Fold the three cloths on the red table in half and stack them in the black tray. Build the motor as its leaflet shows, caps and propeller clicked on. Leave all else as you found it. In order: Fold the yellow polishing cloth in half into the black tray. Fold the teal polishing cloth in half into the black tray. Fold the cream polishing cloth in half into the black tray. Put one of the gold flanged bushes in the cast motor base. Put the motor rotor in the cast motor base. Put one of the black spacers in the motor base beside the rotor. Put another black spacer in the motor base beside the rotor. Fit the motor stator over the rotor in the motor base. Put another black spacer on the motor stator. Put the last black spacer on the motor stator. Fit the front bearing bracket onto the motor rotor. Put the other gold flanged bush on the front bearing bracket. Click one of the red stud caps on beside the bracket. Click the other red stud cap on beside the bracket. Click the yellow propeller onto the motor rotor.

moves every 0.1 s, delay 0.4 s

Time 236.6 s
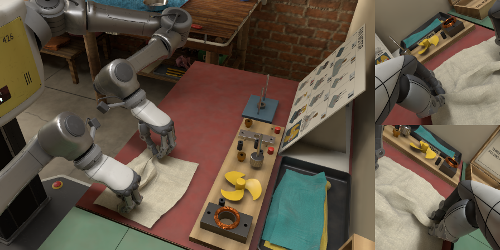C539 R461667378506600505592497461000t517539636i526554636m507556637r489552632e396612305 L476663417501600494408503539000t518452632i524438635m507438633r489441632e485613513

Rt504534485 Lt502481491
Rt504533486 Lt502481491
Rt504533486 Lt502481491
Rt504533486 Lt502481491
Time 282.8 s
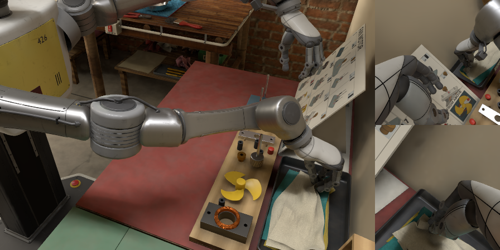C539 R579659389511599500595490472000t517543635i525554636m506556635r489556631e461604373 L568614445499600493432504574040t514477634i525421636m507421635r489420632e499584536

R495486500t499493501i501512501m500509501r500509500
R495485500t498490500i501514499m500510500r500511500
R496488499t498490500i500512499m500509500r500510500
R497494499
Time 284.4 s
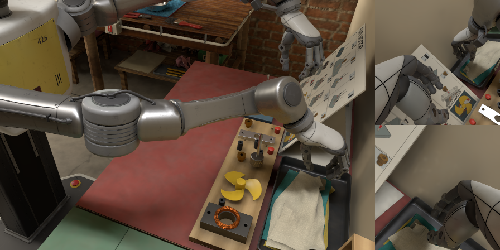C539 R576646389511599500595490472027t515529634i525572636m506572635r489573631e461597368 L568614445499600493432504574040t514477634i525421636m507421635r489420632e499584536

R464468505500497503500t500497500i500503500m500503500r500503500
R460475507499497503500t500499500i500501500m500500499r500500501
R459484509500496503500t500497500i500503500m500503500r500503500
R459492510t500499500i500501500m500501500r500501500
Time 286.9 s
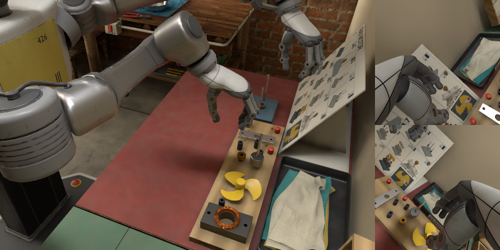C539 R521622404502600499599498486043t514522634i525580636m507580635r489581631e443574334 L568614446499600494432504574040t514477634i525421636m507421635r489420632e499584537

B501564500
B501563499
B500558500
B500550500
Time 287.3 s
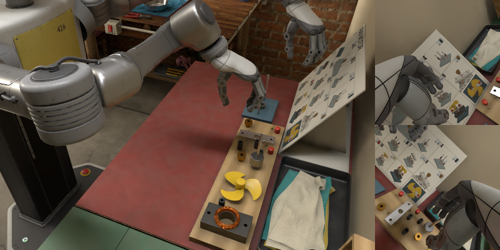C539 R530622424502600499599498486043t514522634i525580636m507580635r489581631e450574351 L577614466499600494432504574040t514477634i525421636m507421635r489420632e506584554

L497497498501501500500 B500540500
R498498497501500500500 B500527500
R498499497 B500513500
hold
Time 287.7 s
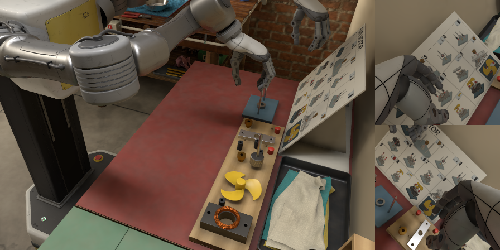C539 R539622445502600499599498486043t514522634i525580636m507580635r489581631e460574374 L586614487498600493432504574040t514477634i525421636m507421635r489420632e517584577

hold
hold
hold
hold
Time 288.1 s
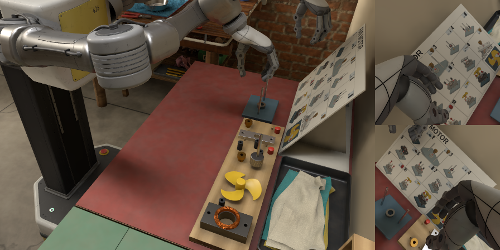C539 R543622456501600499599499486043t514522634i525580636m507580635r489581631e464574385 L591614498498600494433503574040t514477634i525421636m507421635r489420632e522584588

hold
hold
hold
Rt500497501i500503501m500501501
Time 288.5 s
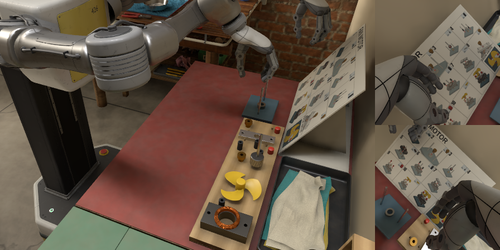C539 R543622456501600500599499486043t514522634i525580636m507580635r489581631e464574385 L590614498498600494433503574040t514477634i525421636m507421635r489420632e522584588

Rt498489502i500513502m500508501r500491497
Rt496478501i500520501m500519501r499474481
Rt496474499i501526499m500527500r500462454
Rt497479497m500524499r501473448
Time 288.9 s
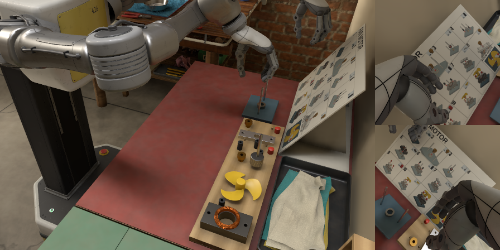C539 R543622455501600500599498486043t514522634i525580636m507580635r489581631e464574385 L590614498498600494433503574040t514477634i525421636m507421635r489420632e522584588

Ri500511498r501490462
hold
Ri500503499r500501495
Rt500501500i500501500r500501498 L499499500
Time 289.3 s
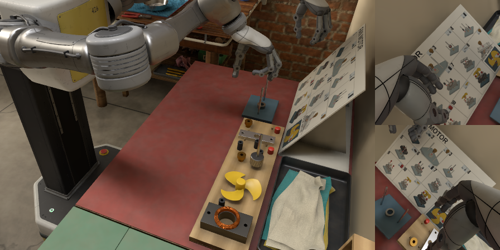C539 R543622455501600500599498486091t510497635i525606637m507603637r488546599e464574385 L591614498498600494433503574040t514477634i525421636m507421635r489420632e522584588

R499500500t500501500 L498500501499500499500
R499502500t500502501i500498501m500499500 L497501501498501499500
R499505500500501500500t500504501i500499500 L497504503497501498500
R499507500499502500500t500510502i500498501m500496500r500500498 L496506504495502498500
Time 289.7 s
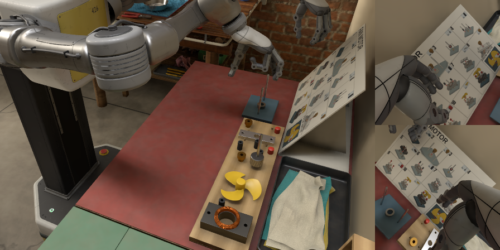C539 R543622455501600500599498486104t509490633i525612635m507612635r489543572e464574385 L591614498498600494433503574040t514477634i525421636m507421635r489420632e522584588

R499510500499502500500t500503500i501500500m500498500r501500500 L495509506493503497500
R499511500499502500500i500497500m500495500 L494510507492503496500
R499513500499502501500i500496500m500495500r500500501 L494512508491504495500
R499515499499503501500t500500499i500495500m500495500 L493513508490504495500
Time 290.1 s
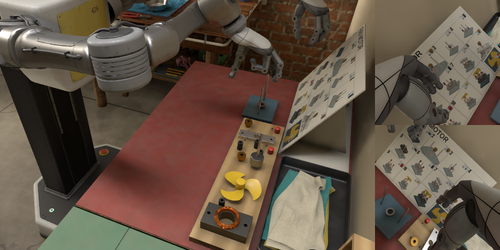C539 R543624456501600500599499485102t509493634i525610635m507611635r489544572e465575386 L590615499500600491434507575040t514477634i525421636m507421635r489420632e521585590

R499516499499503500500t501504500i500496500m500495500 L493514509489504495500
R499515499499503500500t501506500i500496500m500495500 L493515508489504495500
R499514500499503500500t499493499i500497500m500495500 L494514508489504495500
R500515500499503500500i500496500m500495500 L494514508490504495500
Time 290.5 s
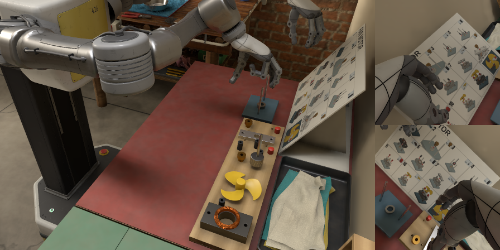C539 R543628456501600498599499483096t509495634i525607636m507606635r490544571e466577387 L589619501505598481438518576040t514477634i525421636m507421635r489420632e517589598

R500516500499503501500i500494500m500495500 L494514509490504495500
R499515499499503501500i500491499m500495500e505507506 L493515508489504495500
R499515500498502500500i500490500m500495500e504505505 L493515508489505495500
R499515500498502500500i500497500m500494500 L493515508490505495500
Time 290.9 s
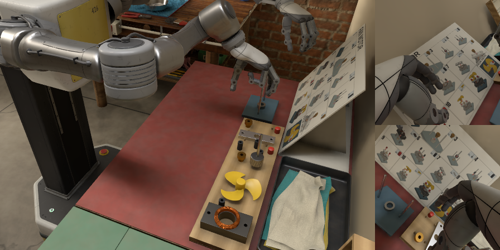C539 R544635456500600496598499478090t509495634i525601636m507600635r489544571e468581388 L586626504511593464445536576040t514477634i525421636m507421635r489420632e511595608

R499515500499503500500i500497500m500495500 L494515508490504495500
R500515499499503500500i500495500m500495500 L494515508490504496500
R500515499499503500500i500495500m500495500 L494514507490504496500
R499514500499502501500i500495500m500495500 L494513507491504495500
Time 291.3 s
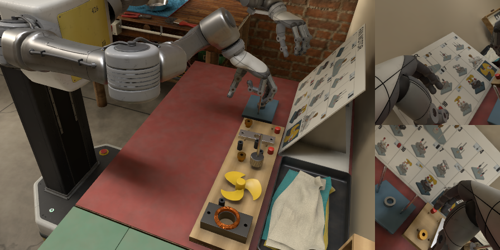C539 R544641455499600495597500475087t509490633i525592635m507594635r489544571e469584390 L585631507515586451452549573040t514477634i525421636m507421635r489420632e506600614

R499511500499502501500i500495500m500495500 L495512506492503496500
R499508500499502500500i500495500m500495500 L495509505493503497500
R499506499t500502501i500499500m500498500 L497506504495502498500
R499505499500501500500t500509502i500498500m500498500r500500499 L497504503497501498500
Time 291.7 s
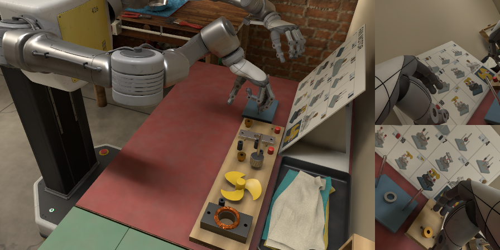C539 R544649455498600493595500470080t509491633i525586636m506587635r489544571e471587391 L582638510517576437461564566040t514477634i525421636m507421635r489420632e501612617

Rt500502501r500499500 L498502501
Rt501503500i500497500m500498500r500499500
Rt501503499
Rt501508500
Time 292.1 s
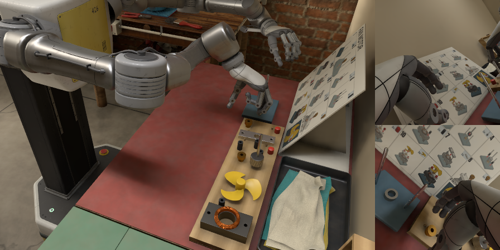C539 R544653455497600492595500468075t509491633i525582636m506582635r489544571e472590393 L581641512518569430466571561040t514477634i525421636m507421635r489420632e497626617

Rt502510500r500501500
Rt502510500
Rt502510500
Rt502510500
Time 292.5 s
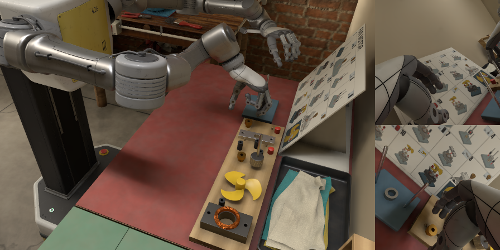C539 R544653455497600492595500468067t510497634i525580636m506580635r489543571e472591393 L581642512519568430467572561040t514477634i525421636m507421635r489420632e496628617

Rt502510500
Rt501506500
Rt500507499i500496499m500496499r500500499
Rt501514498i499492499m500492498r500500497
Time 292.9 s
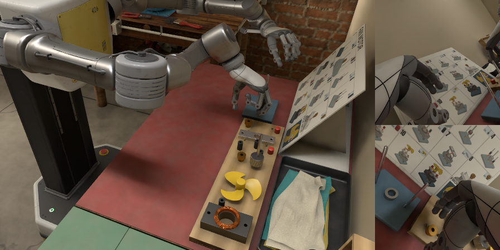C539 R544653455497600492595500468054t512510634i525579636m506580635r489544571e472591393 L581642512519569430467572561040t514477634i525421636m507421635r489420632e496628617

Rt500502500i500501500m501500500r500499500
Rt500500501m500503501r500500501
Rm500505501r500500502
Rt500499500
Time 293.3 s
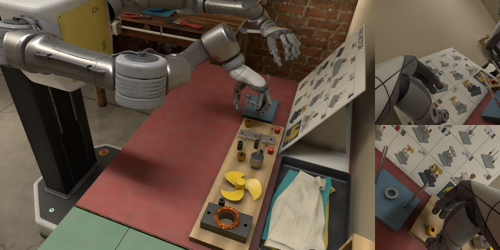C539 R544653455497600492595500468042t513519634i525577635m506578635r489544571e472591393 L581642512519569430467572561040t514477634i525421636m507421635r489420632e496628617

hold
hold
R498500498
R498502496t500501500i500499500m500499500
R498504494t500505500i500498500m500498500r500500499
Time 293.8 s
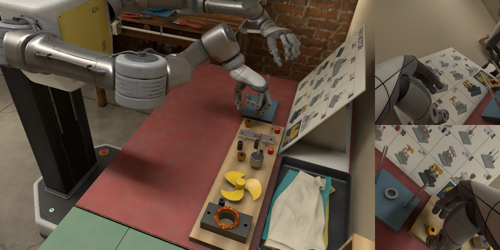C539 R544653455497600492595500468041t514522634i525579635m507580635r489544571e472591393 L581642512519569430467572561040t514477634i525421636m507421635r489420632e496628617

R498505493t500501500i500499500m500499500r501500500
R499506493t500504500i500498500m500498500r500500499
R499507494t500499500i500499500m500499500r500500501
R499507496
R498508498t500499500
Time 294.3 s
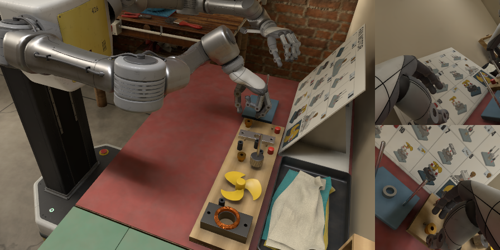C539 R544654454497600492595500468039t514523634i525579635m507579635r489544571e471591392 L581642512519569430467572561040t514477634i525421636m507421635r489420632e496628617

R498508499
R499508500
R499506500
R499505500e502501502
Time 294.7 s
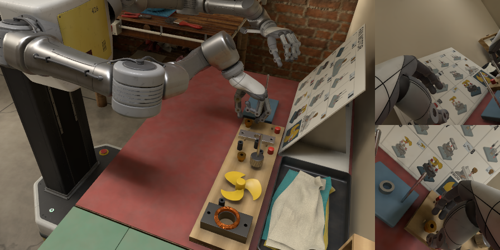C539 R544658452497600492595500468037t514524634i525577635m507577635r489544572e471593390 L581642512519569430467572561040t514477634i525421636m507421635r489420632e496628617

hold
hold
hold
hold
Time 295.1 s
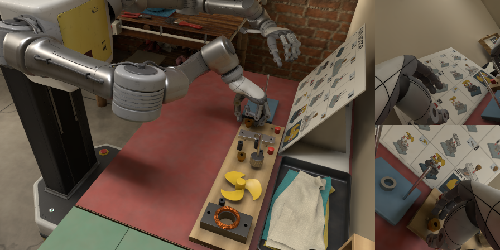C539 R544661452497600492595500468037t514524634i525577635m507577635r489544572e471596390 L581642512519569430467572561040t514477634i525421636m507421635r489420632e496628617

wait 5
Rt500503500i500497500m500497500
Rt501504500i500496500m500496500
Rt501504500i500495500m500496500
Rt501504500i500495500m500496500
Ri500495500m500496500
Rt500503500i500495500m500496500
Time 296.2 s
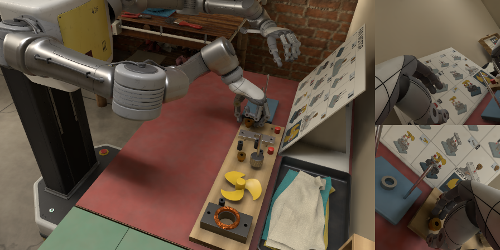C539 R544662452497600492595500468036t514525634i525576635m507577635r489544572e471595391 L581642512519569430467572561040t514477634i525421636m507421635r489420632e496628617

Rt501503500i500495500m500496500
Rt501503500i500495500m500496500
Rt501503500i500495500m500495500
Rt500499500i500495500m500495500
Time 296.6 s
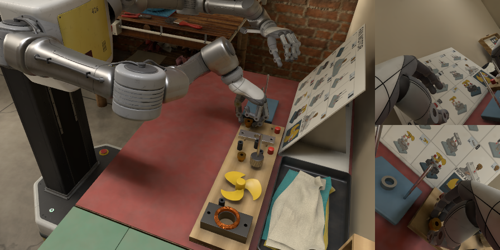C539 R544662452497600492595500468025t515530634i525570635m507571635r489544572e471595391 L581642512519569430467572561040t514477634i525421636m507421635r489420632e496628617

Rt500503499i500499499m500499499r500500499
Rt501509498i499498499m500498499r500500498
R499500499t502516496i499496498m500497498r500500497
Rt501515496i499494498m500495497r500500497
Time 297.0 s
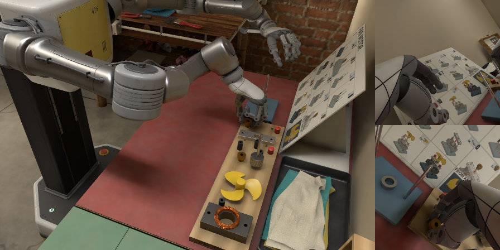C539 R544662452497600492595500468018t515532634i526565636m507567635r489544572e471595391 L581642512519569430467572561040t514477634i525421636m507421635r489420632e496628617

Rt501514496i499493498m500493497r500500497
R499499500t501513497i499492498r500500497
Rt501513497r500500497
R499499500t501513496r500500497
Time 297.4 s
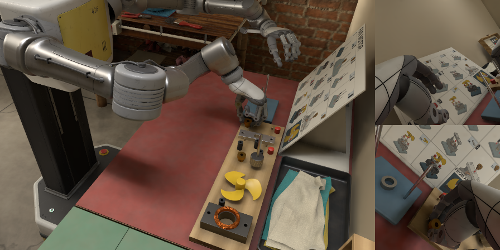C539 R544662452497600492595500468017t516533634i525564635m507567635r489544570e471595391 L581642512519569430467572561040t514477634i525421636m507421635r489420632e496628617

Rt501513496r500501497
Rt501513496i498494498r500501497
Rt501513496r500501497
R499498500t501513496
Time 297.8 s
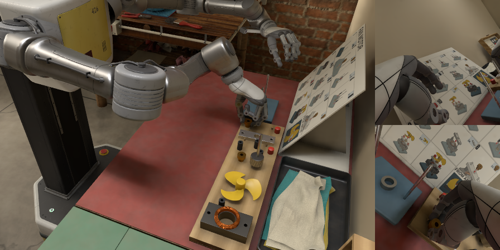C539 R544662452497600492595500468015t516534634i526563636m507567635r489544566e471595391 L581642512519569430467572561040t514477634i525421636m507421635r489420632e496628617

R499496500t501513496r500501498
R499492499t501513496
R499487499t501513496r500502499
R499482500t501513496
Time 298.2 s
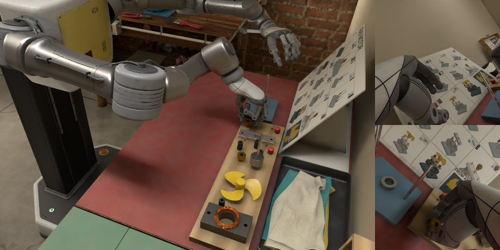C539 R544662452497600492595500468015t516534634i525563636m507566635r489545562e471595391 L581642512519569430467572561040t514477634i525421636m507421635r489420632e496628617

R499479500t501513496
R499475500t501513496
R501470502t501513496
R501469504t501513496e501480504
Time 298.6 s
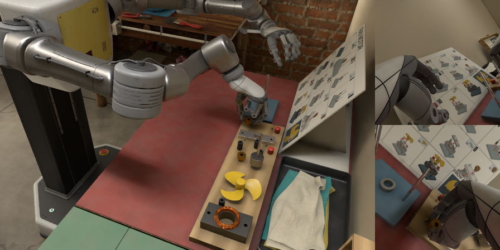C539 R544659452497600492595500468015t516534634i525563636m507566635r489546560e471594391 L581642512519569430467572561040t514477634i525421636m507421635r489420632e496628617

R502469505t501513496
R504472507t501513496
R505477511t501513496
R508480516t501513496
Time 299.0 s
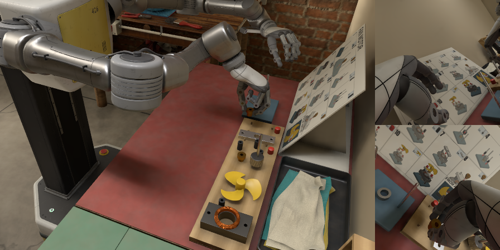C539 R545649452497600492595500468015t516534634i525563636m507566635r489547560e470588391 L581642512519569430467572561040t514477634i525421636m507421635r489420632e496628617

R512482522t501513496
R514486526t501513496
R514491528t501513496e514496531
R514498528t501513496e514499533
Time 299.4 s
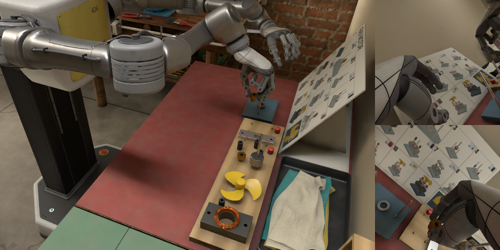C539 R546639455497600492595500468015t516534634i525563636m507566635r489547560e472581394 L581642512519569430467572561040t514477634i525421636m507421635r489420632e496628617

R516503530t500513496e514504535
R515506528t500513496e512508532
R511509522t500513497e509510525
R506515513t500513497e506512516
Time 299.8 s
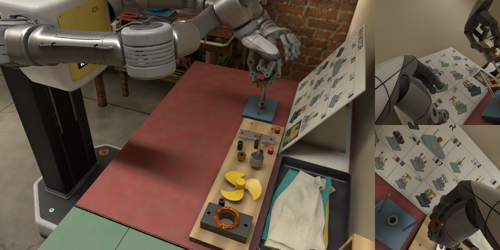C539 R552633466496600492595501468015t516534634i525563636m507566635r489547560e477578405 L581642512519569430467572561040t514477634i525421636m507421635r489420632e496628617

R502523506t500513496e504517508
R500528502t500514496e503519504
R499530500t500514496e502519502
R499527499t500513496
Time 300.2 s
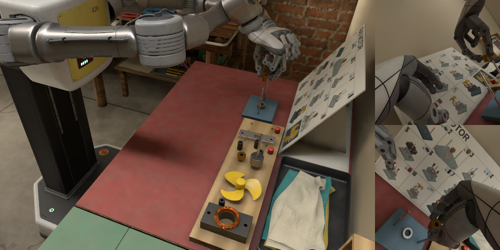C539 R559635477496600492595501468015t516534634i525563636m507566635r489547560e481580417 L581642512519569430467572561040t514477634i525421636m507421635r489420632e496628617

R498524499t500513496
R498519500t500513496
R498517500t500513496
R499512499t500513496
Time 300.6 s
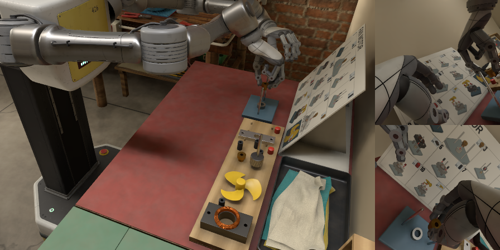C539 R560646479497600492595500468015t516534634i525563636m507566635r489547560e482587419 L581642512519569430467572561040t514477634i525421636m507421635r489420632e496628617

R499509499t500513496
R499504499t500513496
Rt500513496
Rt500513496
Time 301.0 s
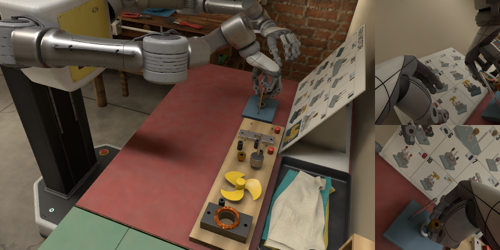C539 R560655479497600492595500468015t516534634i525563636m507566635r489547560e483592419 L581642512519569430467572561040t514477634i525421636m507421635r489420632e496628617

R498499500t500513496
Rt500513496
Rt500513496
R499500500t500513496
R499501500t500513496
R499502500t500513496
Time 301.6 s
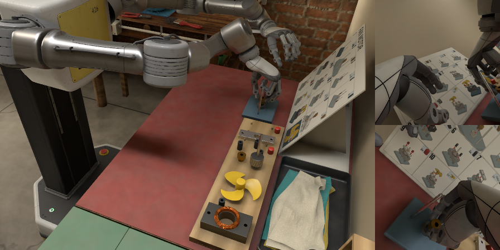C539 R560658479497600492595500468015t516534634i525563636m507566635r489547560e483594419 L581642512519569430467572561040t514477634i525421636m507421635r489420632e496628617

Rt500513496
R499501500t500513496
R499501499t500513496m499494498
R498502499t500513496
R498501499t500513496
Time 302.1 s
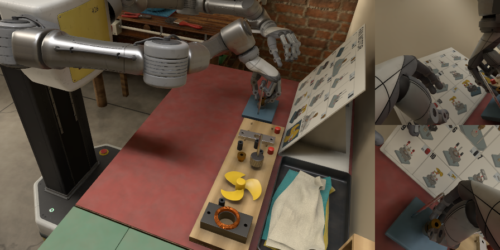C539 R560659479497600492595500468015t516534634i525563636m507566635r489547560e483595420 L581642512519569430467572561040t514477634i525421636m507421635r489420632e496628617

R499502500t500513497
Rt500513497
Rt499513496
Rt500513496i500494498
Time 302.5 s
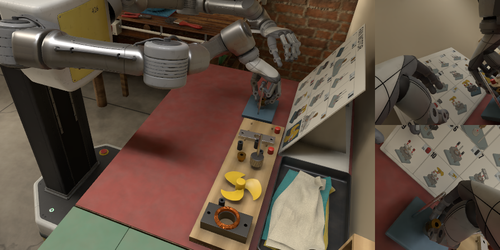C539 R560660479497600492595500468015t516534634i525563636m506566635r489547560e483595420 L581642512519569430467572561040t514477634i525421636m507421635r489420632e496628617

Rt499513496
Rt499513496
Rt500507498i499497499m500497499
Rt500499500i499500500m500499500
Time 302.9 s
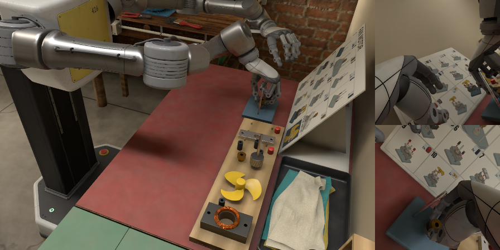C539 R560660479497600492595500468015t516534634i525563636m506566635r489547560e483596420 L581642512519569430467572561040t514477634i525421636m507421635r489420632e496628617

Ri499501500m500501500
Ri500501500
R498500499t500499500i500502500m500501500
R498499499m500501500
